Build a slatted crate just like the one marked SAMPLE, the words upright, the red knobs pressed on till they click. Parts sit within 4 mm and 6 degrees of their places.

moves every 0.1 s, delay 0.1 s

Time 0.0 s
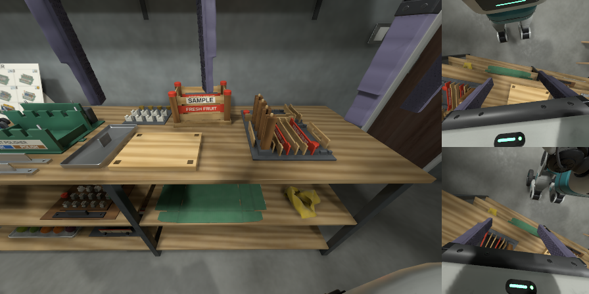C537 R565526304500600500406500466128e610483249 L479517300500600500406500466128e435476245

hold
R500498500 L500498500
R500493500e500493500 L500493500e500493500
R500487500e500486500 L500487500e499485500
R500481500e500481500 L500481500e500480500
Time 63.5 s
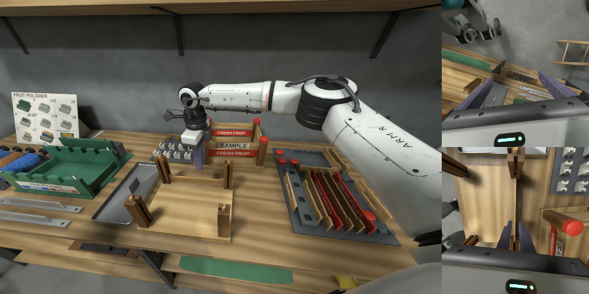C537 R485597350500600501530499596019e557524319 L384561269500600500406500466128e372514198

R543471496499514499500
R547480495499515500500
R551491495499517500500e546493490
R552501495499517499500e545498488
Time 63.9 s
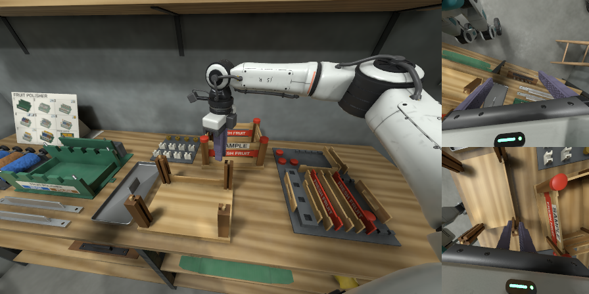C537 R505586348499600501550500586019e577519315 L384561269500600500406500466128e372514198

R551508495499517499500e544504486
R551512495499517499500e543508484
R551514496499517500500e541509482
R550515496500517500500e539510480
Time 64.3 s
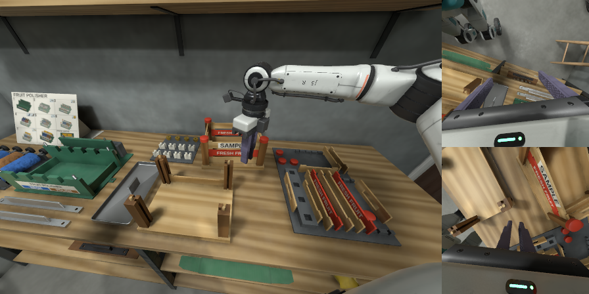C537 R528590346500600500571500570019e596522308 L384561269500600500406500466128e372514198

R550516495500516499500e538515478
R550515495499516499500e534514477
R550515495499517499500
R550515496500517499500
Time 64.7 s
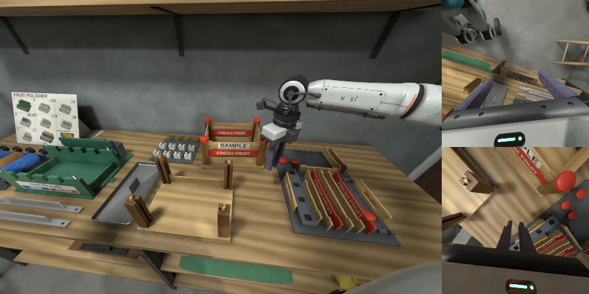C537 R550597344500600500587500550019e613528297 L384561269500600500406500466128e372514198

R551515496500516499500
R551515495500516500500
R550515495500516500500
R550515496500517499500
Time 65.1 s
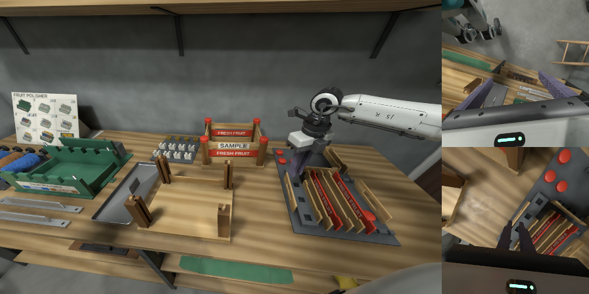C537 R573603342499600500597501526019e624536284 L384561269500600500406500466128e372514198

R549515496500517499500
R547514496500516499500
R545513496500514500500
R538511497500512500500
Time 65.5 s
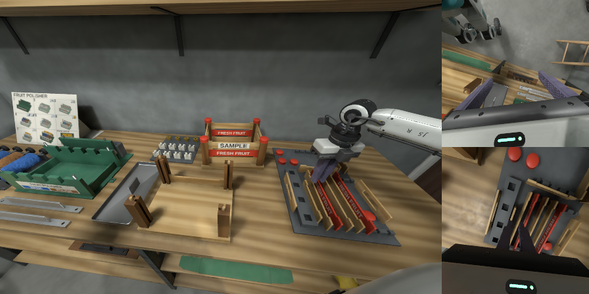C537 R594610340500600500600500501019e630542272 L384561269500600500406500466128e372514198

R529509498500510499500
R519506498500506499500
R512504498500504499500
hold
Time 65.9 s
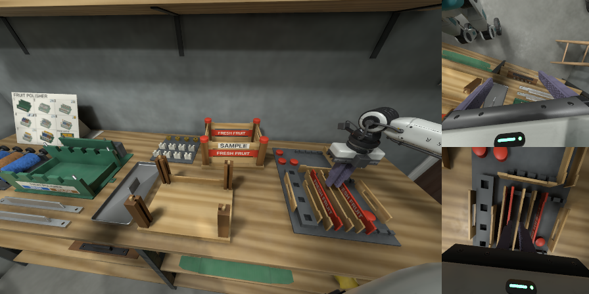C537 R606613339500600500599500488019e632543268 L384561269500600500406500466128e372514198

R501500500
hold
hold
hold
R500506501
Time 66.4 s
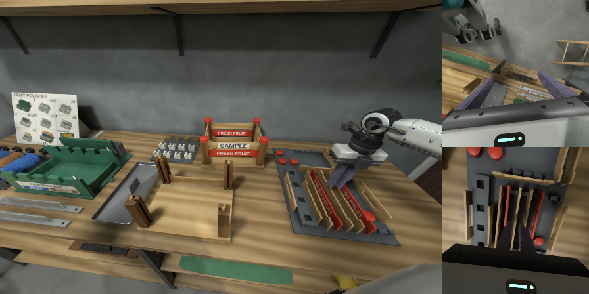C537 R607614339500600500599500487019e632543268 L384561269500600500406500466128e372514198

R500513501499499501500
R500517501
R500518500500500500500
R500514500
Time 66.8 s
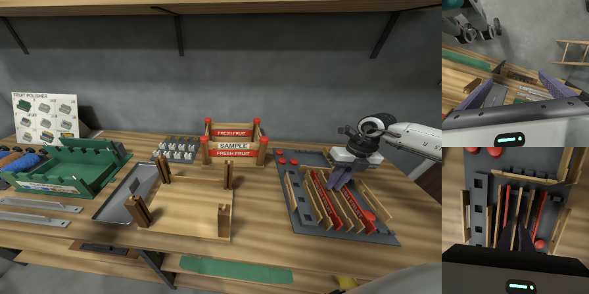C537 R607619339500600499599500488019e631543269 L384561269500600500406500466128e372514198

R500509500
hold
hold
R500500500500500500481
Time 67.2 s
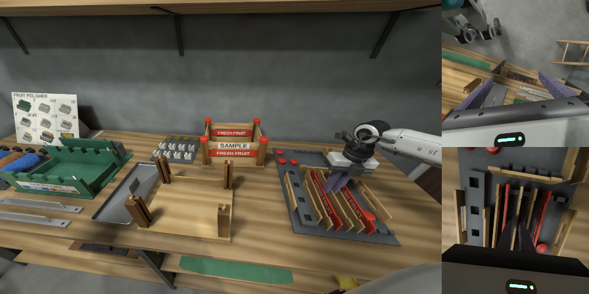C537 R607623339500600500599500488019e631543269 L384561269500600500406500466128e372514198

hold
hold
hold
hold
hold
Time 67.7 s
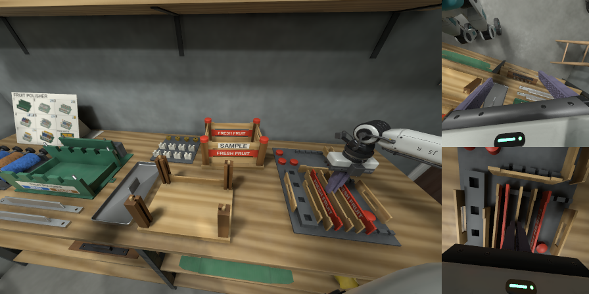C537 R607623339500600500599500488005e631543269 L384561269500600500406500466128e372514198

hold
hold
R500492500
R500484500
R500478500
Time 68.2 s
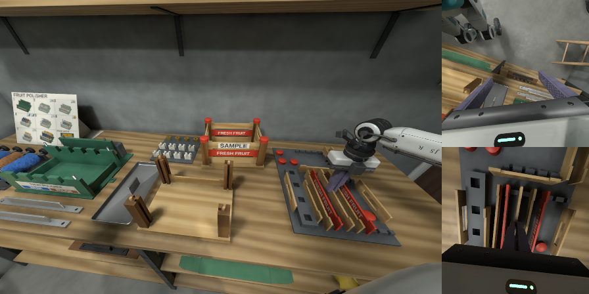C537 R607619339500600500599500488005e631543269 L384561269500600500406500466128e372514198

R497475499500499500500
R485473497500495500500
R472472496500491500500
R460475494499488500500
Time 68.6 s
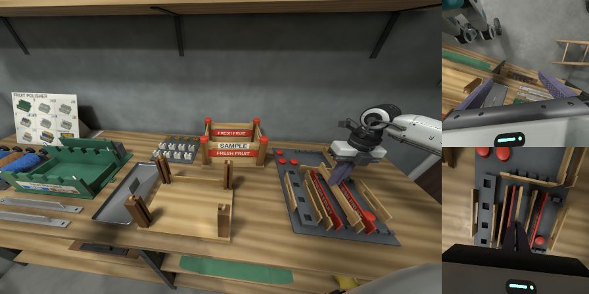C537 R600607338500600500600500495005e631542269 L384561269500600500406500466128e372514198

R454479493499486500500
R452482492500485500500
R451482492500485501500
R451482492499485501500e487484524 Le500500499
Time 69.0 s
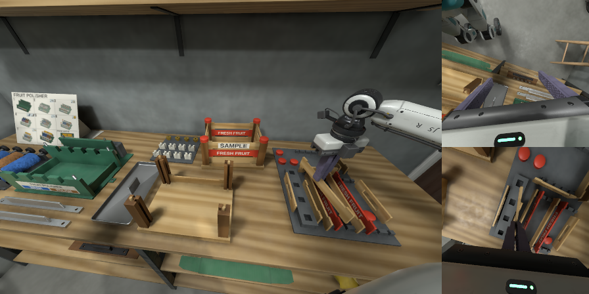C537 R579599335500600500598500517005e628539278 L384561269500600500406500466128e372514198

R451482493499484501500
R452481493500485501500
R452483492500485500500
R451482493500485500500
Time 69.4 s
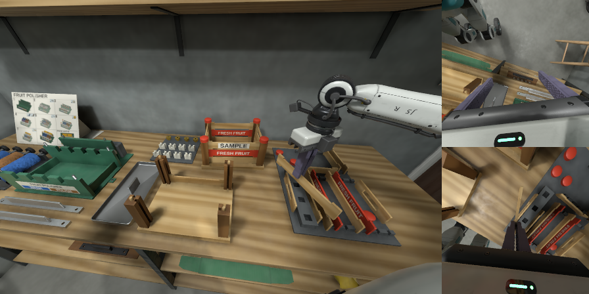C537 R558591331501600500592499540005e619530290 L384561269500600500406500466128e372514198

R451482492500485501500e472478526
R452482491500485501500
R452482490500485501500
R451485488499484501500
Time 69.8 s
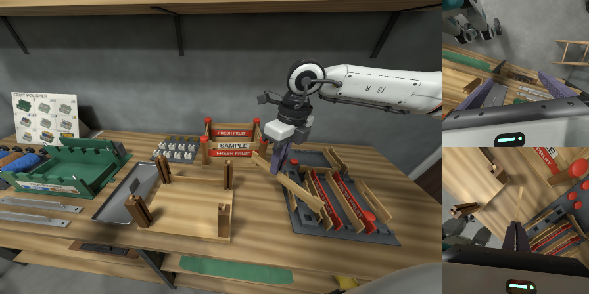C537 R536582327501600500580499560005e606521301 L384561269500600500406500466128e372514198

R451488487499484501500
R451492486500484501500e462483517
R450496485500484501500
R450497485500484501500
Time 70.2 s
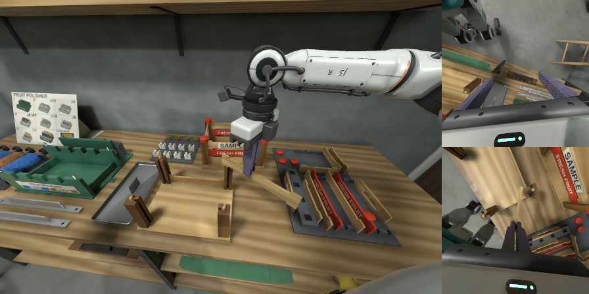C537 R514579321501600500562500578005e588514310 L384561269500600500406500466128e372514198

R450498485500484501500
R450498486500484501500
R450498486500484501500
R450498485500484501500e452494503
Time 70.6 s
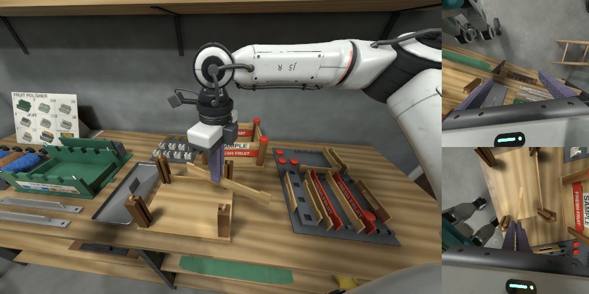C537 R492578315500600499541500591005e567511315 L384561269500600500406500466128e372514198

R450498485501484501500
R452498486501485501500
R456500488500486501500
R466506491500489501500
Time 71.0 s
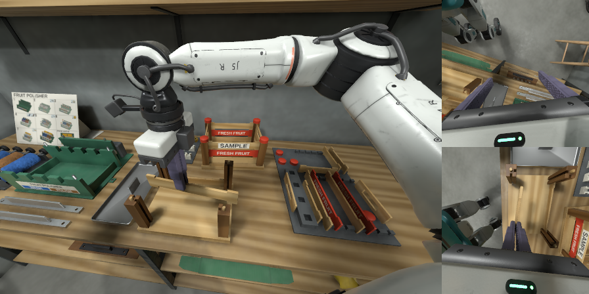C537 R470577308500600500518500598005e545511314 L384561269500600500406500466128e372514198

R478512493500493501500
R489512497500496501500
R496510499
R500506500
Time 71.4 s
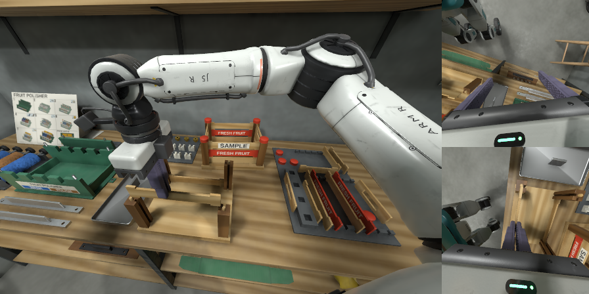C537 R464582306500600500511501599005e539514313 L384561269500600500406500466128e372514198

hold
hold
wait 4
R500504501501500500500
R500508502
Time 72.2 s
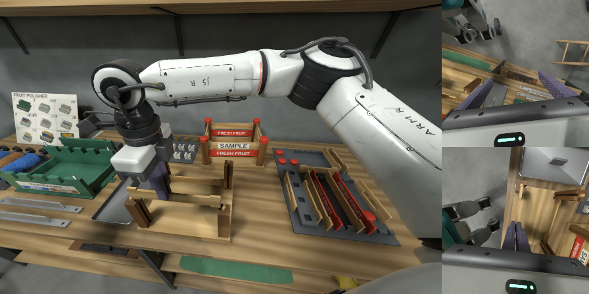C537 R464583306500600500511500599005e539514314 L384561269500600500406500466128e372514198

R500509501501500499500
R501508500
R500507500
R500505501
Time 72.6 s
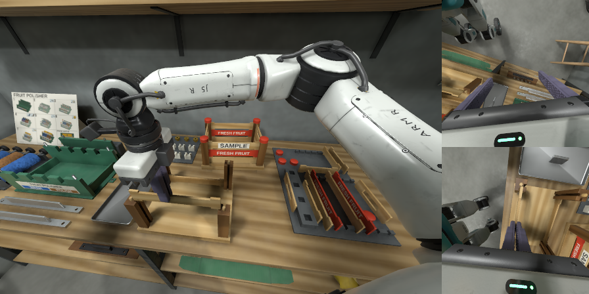C537 R464587307500600501511499599005e539515314 L384561269500600500406500466128e372514198

R500503501
R500501500
hold
hold
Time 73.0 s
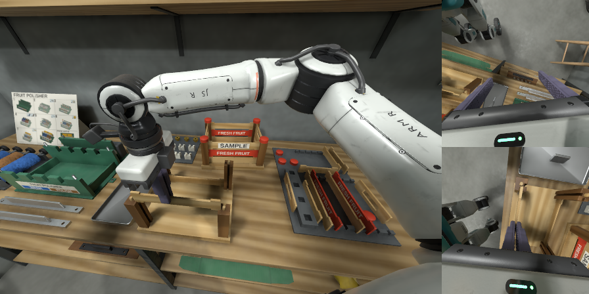C537 R464588307500600501511499599005e539516314 L384561269500600500406500466128e372514198

R500507500
R500516500
R500525500
R500531500
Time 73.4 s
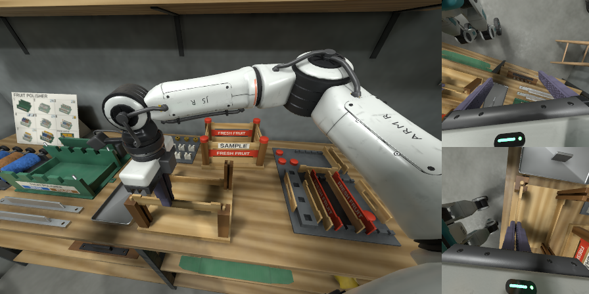C537 R464594307501600501511499599005e538519315 L384561269500600500406500466128e372514198

R500534500
R500534500
R500533500
R500531500e496512501
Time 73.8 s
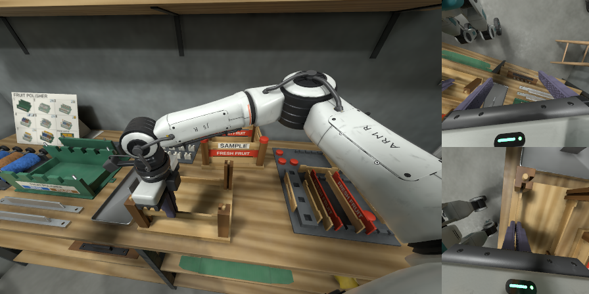C537 R464609307501600501511499599005e537526316 L384561269500600500406500466128e372514198

R500527501
R500521501
R500514501
R500509501500500501514
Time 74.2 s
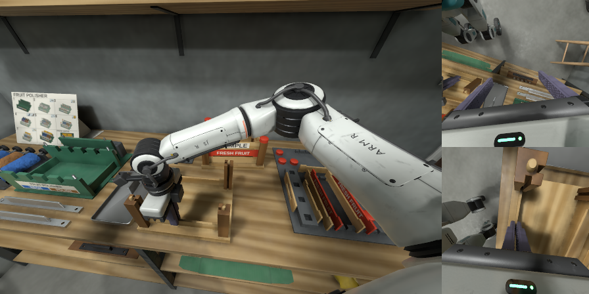C537 R464619307500600501511499599005e535530317 L384561269500600500406500466128e372514198

hold
R501501500
hold
R500500500
